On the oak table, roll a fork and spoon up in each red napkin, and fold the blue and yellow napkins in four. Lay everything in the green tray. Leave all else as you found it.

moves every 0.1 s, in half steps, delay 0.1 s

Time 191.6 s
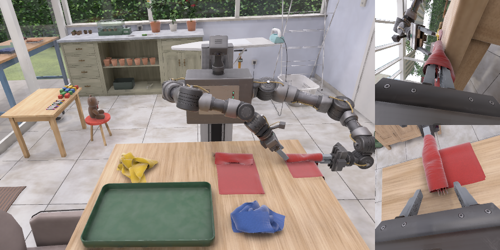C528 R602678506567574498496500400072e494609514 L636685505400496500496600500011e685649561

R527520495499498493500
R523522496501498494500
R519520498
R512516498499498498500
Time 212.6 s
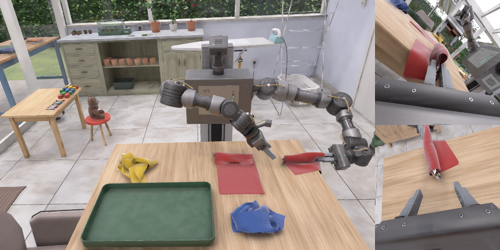C528 R584671499567574499498500400072e478603512 L636682501400496492496445584009e689649574

L500498497540500501500
L500498497540500501500
L499500496540500501500
L499498496540500501500
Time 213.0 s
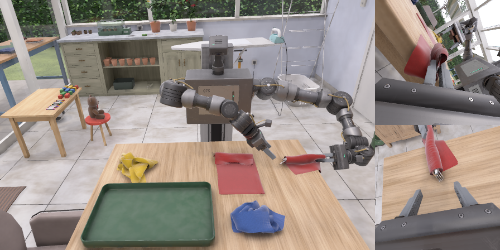C528 R584671499567574499498500400072e478603512 L636682501400497491496422562009e689648574

L497500497541502502500
L500500497541502502500
L500500497540500501500
L500498497540500501500
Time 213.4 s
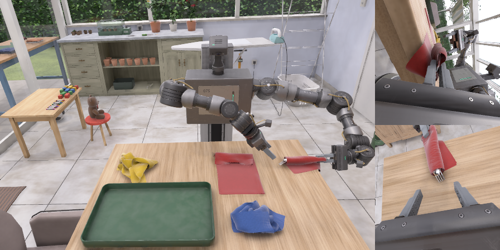C528 R584671499567574499498500400072e478603512 L636682500400498491498409542009e689648574

L500498497540500501500
L499500496541500502500
L499498496541500502500
L499498498541502502500
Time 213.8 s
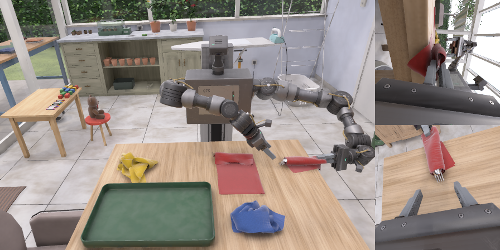C528 R584671499567574499498500400072e478603512 L636682499400499491500401515009e689648574

L499498498539502504500
L499498496539500504500
L499500496539500504500
L500498497539500504500
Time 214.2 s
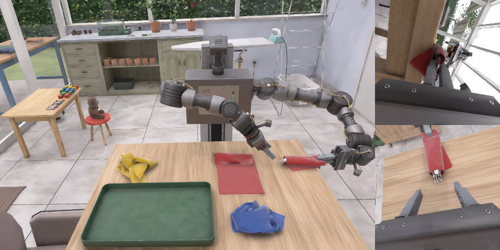C528 R584671499567574499498500400072e478603512 L636682498400499491502401487009e689648573

L500498497539500504500
L500500497542500504500
L499498496541502505500
L499500496541502505500
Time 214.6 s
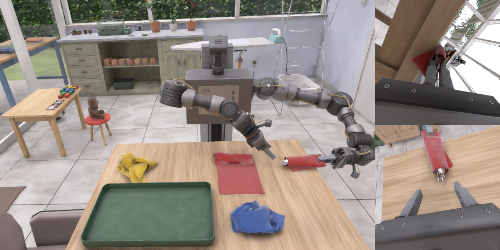C528 R584671499567574499498500400072e478603512 L636682498400499491505408460009e689649573

L499498496539502504500
L499498498539500504500
L499498498539500504500
L499500498539502504500
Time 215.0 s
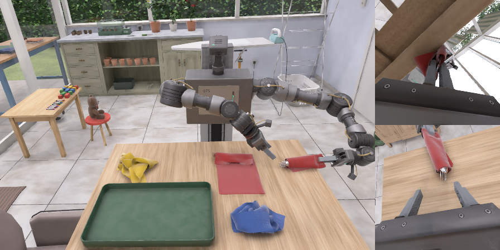C528 R584671499567574499498500400072e478603512 L636682497400498491507423437009e688650572

L499500496539502504500
L499498496539502504500
L500498497534502503500
L500498497525502502500
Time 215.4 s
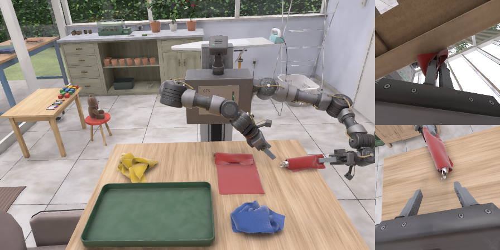C528 R584671499567574499498500400072e478603512 L636682496400498492508445417009e688651571

hold
L498500501
L500500503500500500500
hold
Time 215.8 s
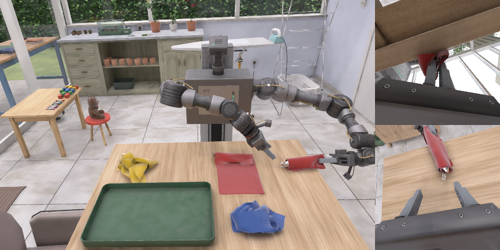C528 R584671499567574499498500400072e478603512 L636682496400497492508450414009e688651570

hold
R500498503 L498498501494500499500
R497496505 L497496503489500499500
R496494508500500497500 L497494505482502497500
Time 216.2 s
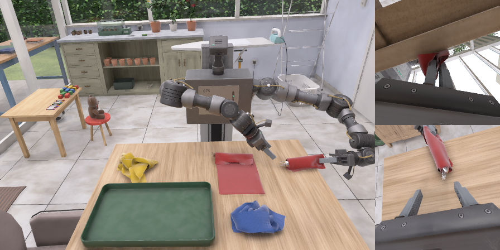C528 R584671500567574499498500400072e478603512 L636682496400497492508448415009e688651570

R495494509500500497503 L495494507476502496500
R495494509 L492494506472502497500
R493490511 L492496506472500497500
R495490512500500497500 L491496508472502497500
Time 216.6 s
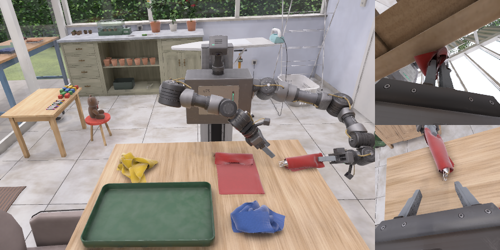C528 R583670501568574499498500400075e476602512 L635681498400498493506434425009e688649571

R495490512 L491496508473502499500
R495492509500500497500 L487496506473502499500
R496492508 L485496507473502499500
R496496508499500498500 L481496508472502497500
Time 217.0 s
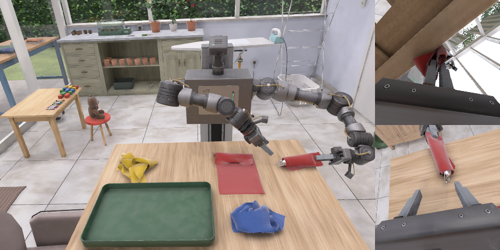C528 R582668503569572499498501400075e474602512 L633680499400499495504422438009e689648572

R497496505 L476498509472502497500
L474498509472502497500
L474498509472504500500
L476498509472504500500
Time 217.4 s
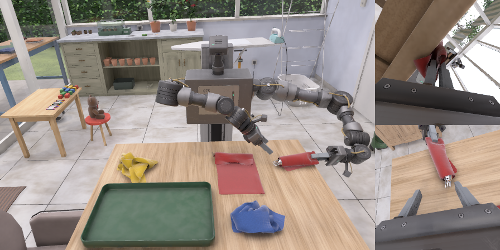C528 R582668504569572499498500400075e473601512 L628680501400500496501411455009e689647573

L476498509472502500500
L481498508472502500500
L481500508473502502500
L481500508473502502500
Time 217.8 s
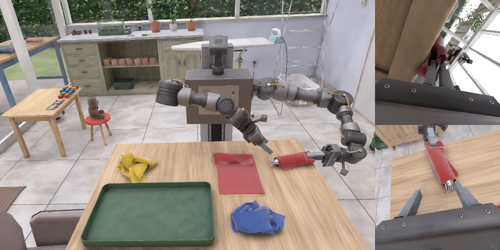C528 R582668504569572499498500400075e473601512 L624680502400500498500404473009e689647573

L481500508474502500500
L485498507477502501500
L490500503483500501500
L494500502490500500500
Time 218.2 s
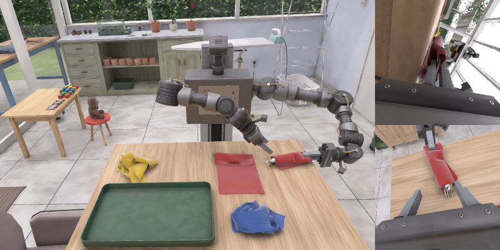C528 R582668504569572499498500400075e473601512 L621680504400500500500401489009e689647573

hold
hold
hold
R509500498502498499500
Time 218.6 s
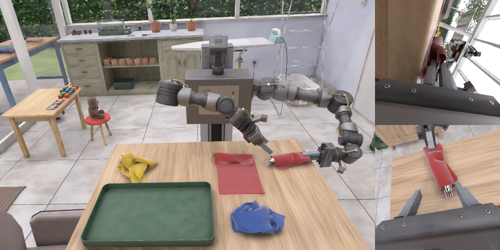C528 R582668504569572499498500400075e473601512 L620680504400500500500400492009e689647573

R521502493502496499503
R532506489500492500500
R539510488499490498505
R542514488499490498500
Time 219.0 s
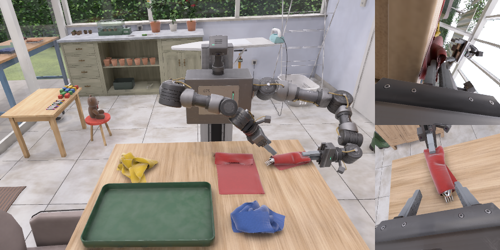C528 R586668503569572502502501400075e476603512 L620680504400500500500400492009e689647573

R544516490500490497507
R543518493500490497500
R542520494500492497506
R539524497e542518504
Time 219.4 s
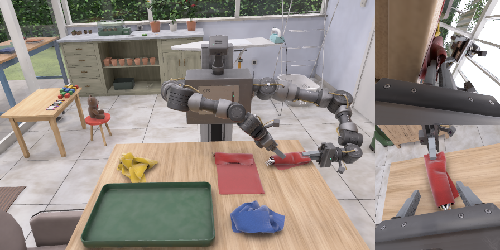C528 R595672501570571507509501400082e485608512 L620680504400500500500400492009e689647573

R537528498500498500500
R536532499
R533534499
R527534501
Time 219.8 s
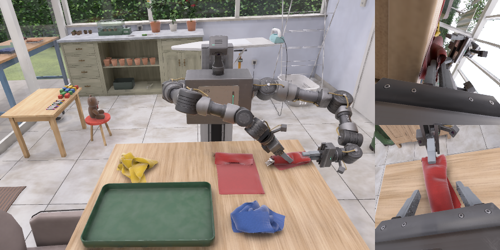C528 R603678501570571508511501401081e493612513 L620680504400500500500400492009e689647573

R523532502
R515524503
R511518504
R506510501
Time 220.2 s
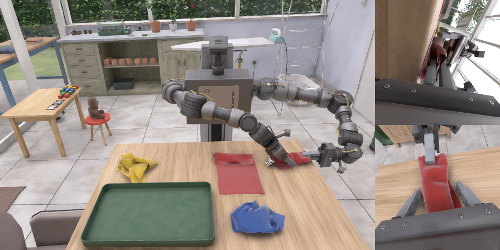C528 R607684501570571508511501401081e498617513 L620680504400500500500400492009e689647573

hold
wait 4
R498498501500500500497
hold
hold
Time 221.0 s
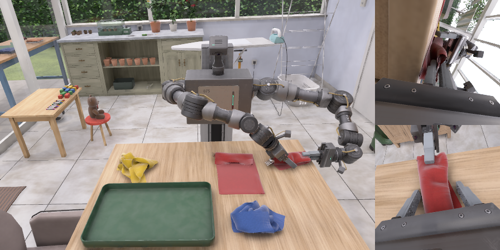C528 R607684501570571508511501401081e499618513 L620680504400500500500400492009e689647573

hold
R500500500500500500497
hold
R500500500500500500497
